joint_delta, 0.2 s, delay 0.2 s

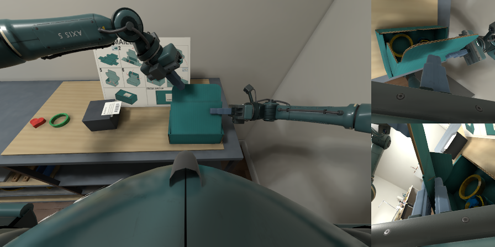R joints 77 50 -115 88 19 57 -90, 453 -99 140, 1 100 1, 73 0 -68, 8. L joints 99 34 -95 97 -69 58 47, 486 17 228, 7 -56 -83, -21 -82 53, 0. Torso joints 460. Base. Head 0 52. Camera 104 0 511, 62 0 -79, 0 -100 0

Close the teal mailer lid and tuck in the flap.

R498497502496504503504493 L538240457290529578662500 T498 B500500500
